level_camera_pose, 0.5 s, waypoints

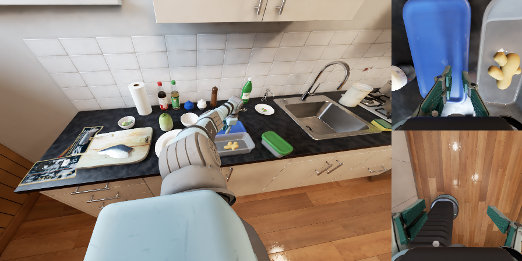R 557 445 -216, 0 100 0, 14 0 -99, 120. L 202 603 607, -1 99 14, 14 14 -98, 21. Camera 658, 0 71 71, 100 0 0
R639611196500600500514500401120 L550651402499599514514514402021

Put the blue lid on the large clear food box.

L550653406498599515514515402021
